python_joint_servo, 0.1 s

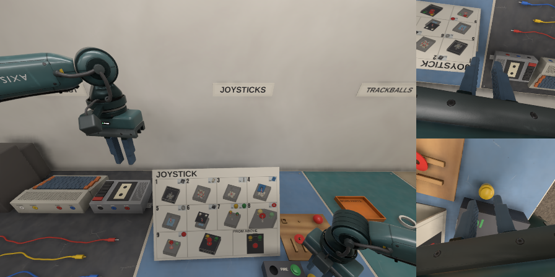R joints 52 72 -84 120 -115 70 112, 326 -309 67, -1 1 -100, -87 -50 0, 25. L joints 120 45 -105 102 -68 93 -130, 442 203 380, 0 1 -100, 9 100 1, 21. Torso joints 499. Base. Camera 119 0 628, 86 0 -51, 0 -100 0
right.servo_j([0.916, 1.263, -1.472, 2.099, -2.013, 1.225, 1.955])
right.gripper.move(0.025)
left.servo_j([2.098, 0.785, -1.825, 1.777, -1.190, 1.629, -2.276])
left.gripper.move(0.021)
torso.move(0.499)
base.move(0.000, 0.000, 0.000)

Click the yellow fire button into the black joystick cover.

right.servo_j([0.906, 1.253, -1.477, 2.088, -2.025, 1.217, 1.958])
